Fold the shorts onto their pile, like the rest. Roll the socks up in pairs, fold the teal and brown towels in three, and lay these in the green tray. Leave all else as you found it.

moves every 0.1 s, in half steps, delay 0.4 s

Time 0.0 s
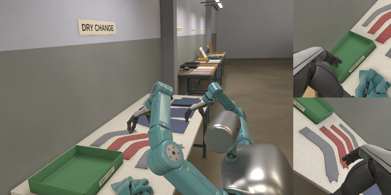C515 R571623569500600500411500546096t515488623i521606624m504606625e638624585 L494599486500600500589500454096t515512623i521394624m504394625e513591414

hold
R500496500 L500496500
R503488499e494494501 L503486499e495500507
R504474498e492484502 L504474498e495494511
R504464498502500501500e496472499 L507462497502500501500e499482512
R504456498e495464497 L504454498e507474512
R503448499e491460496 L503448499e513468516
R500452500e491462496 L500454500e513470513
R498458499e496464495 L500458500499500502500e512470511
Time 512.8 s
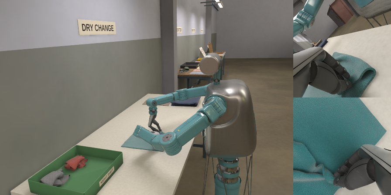C515 R518671650564575481428567521000t514538625i521549625m506552626e569613691 L512674599517595525443530424004t515464625i521446627m504444626e527629513

Lt502477492i498514494m501506495
Lt504468487i497520491m501509494
Lt504466485i497522490m501511494
hold
Lt505475487
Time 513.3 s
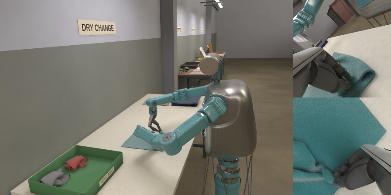C515 R518671651564575481428567521000t514538625i521549625m506552626e569613691 L512674599517595525443530424001t514464626i522448626m504448627e527629513

Lt505474487
L500498500
L500488500
L498476499
L498468496501500498500
L499464494504498498500
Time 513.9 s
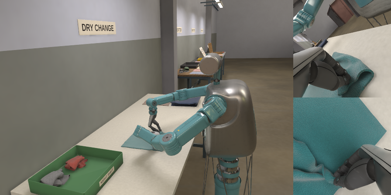C515 R518671650564575481428567521000t514538625i521549625m506552626e569613691 L512675599517595525443530424000t514455623i522451625m506451625e527629513

L497464491507492493500e503486478
L495466489511488491500
L495468489512486489500t502490496i499506497m499503498
L495474489511488491500
L497486493t503483493i498511495m499505497
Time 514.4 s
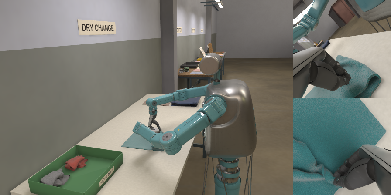C515 R518671651564575481428567521000t514538625i521549625m506552626e569613691 L512667598518595527444532424000t514455623i522451625m506451625e526627512

Li498512494
Lt502489496i499508497m500503499
Lt501498499i499502499m499500500
Lt501501500i499500500m500499501
hold
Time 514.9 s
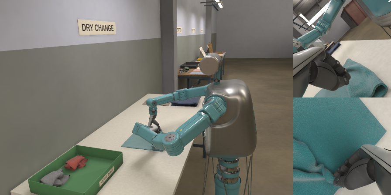C515 R518671650564575481428567521000t514538625i521549625m506552626e569613691 L511661596522591536454542422000t514455623i522450625m504451624e529626506

Lt501499499
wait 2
R504490501502500504500 L493496485500498500500t500501500i500499500m500498500
R510480500504500508500 L484492470499494502500t500510501i501490502m500491501
R516472499504500512500 L478490458496492502500t500520501i502482501m499481500
R519468496503500514500 L477490455496492502500t501521501i500485500m500485500
R522464496504500515500 L475490456496492502500t501514500i499486499m500487500
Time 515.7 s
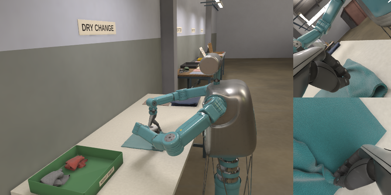C515 R518671651564575481428567521000t514538625i521549625m506552626e569613691 L511661596522591536454542422000t514457623i522449626m504450625e529626506

R525460493506500516500 L475490456496492502500i498492499
R528454490506500519500 L475488459496492502500m500496500
R533450491507500522500 L477488463496490502500i500499500
R538446490507500525500 L478490465496490502500t500499500i500501499e505476479
R541446487507500525500 L478490468496490502500e505480482
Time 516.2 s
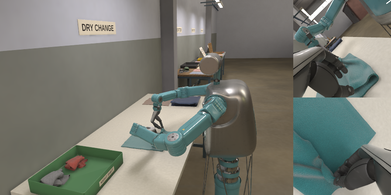C515 R523663650554583484420556524000t514538625i521549625m506552626e573610698 L505658585518592535459539418034t515479624i522429626m504430626e531622499

R541448487507500525500 L479492474496490502500i499501500
R541454487507500525500e511472515 L484494477497490501500
R541460487507500525500 L488494482498490499500
R540466488507500525500 L490494486500490500500
R536472490507500522500 L491496489500490500500
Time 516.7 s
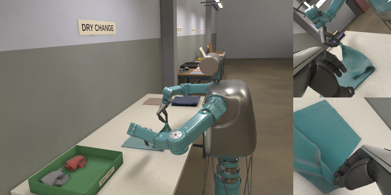C515 R531650647534594490410535527000t514538625i521549625m506552626e578605705 L498655575513593533466536413036t515479624i521428625m504428626e533618494

R530478492505500518500 L493496493500492500500
R517486492503500509500
hold
hold
hold
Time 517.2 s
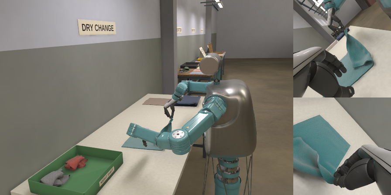C515 R541641644512599497405512528000t514538625i521549625m506552626e581599708 L495654571510594533474535410035t515478624i521428626m504428626e535616490

hold
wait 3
R492516504 L494500505497490501500t500503501i500497500m500498500
R483530508499500497500 L487498513494480501500t500503501m500497500
R478542511499500494500 L479498520493474500500t500503500
R475548512497500493500 L477498523491470499500
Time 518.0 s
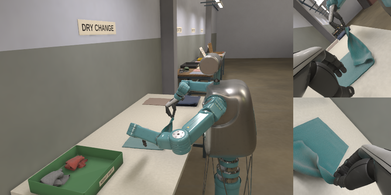C515 R542640643509600498405510529000t514538625i521549625m506552626e580599708 L495654571510594534475535410035t515478624i521428626m504428626e536615490

R470552511497500493500 L476498525490468500500
R470552511497500493500 L475496526490466500500
R470552511496500495500e504518501 L475496526492466502500
R473550511498500496500 L477496523492468502500
R476544510499500494500 L481496521493472503500
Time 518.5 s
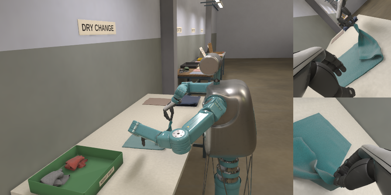C515 R538648645513599497405513528000t514538625i521549625m506552626e581603709 L491654575504595530491530405041t515482625i521425626m504425626e535614490

R480536508 L483496518494478501500
R489520505498500499500 L490498510497488501500
hold
R500500500
hold
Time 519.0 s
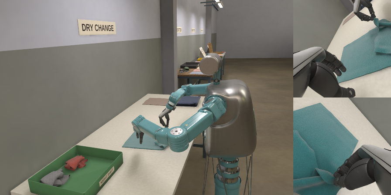C515 R531661648519598495406520528000t514538625i521549625m506552626e582609708 L484653581496598522519522404042t515482624i521425626m504425626e533613491

hold
hold
Rt504528488i498484493m499492495 L495500507498492499500
Rt503510495i500503500m498504498 L491502513497484498500e492494509
Rt502488499i500518501m499514499 L490502515495480497500e488490511
Rt502480500i500523501m500518500 L490502515494480498500e489496512
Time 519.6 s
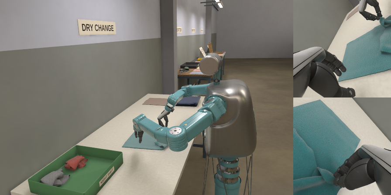C515 R529664649519598494406520528000t514538625i521549625m506552626e582610708 L483653582494598520524521405042t515482624i521425626m504425626e532612492

Rt502477500i499521499m500515500 L490502515496482499500
Rt500488500i500513499m500512500 L491500516497482498500
Ri500505499m500506500 L490502515497480498500
L490502515496480499500
Rt500501500 L490502515496482499500
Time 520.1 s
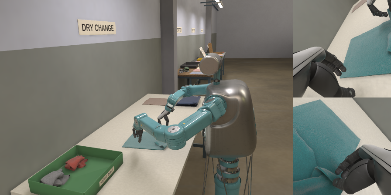C515 R529664649519598494406520528010t515534624i521559626m504561625e582610708 L481653584494598517535518408042t515482624i521425626m504425626e530611494

L491502513497484498500
L494502508497488498500
hold
hold
hold
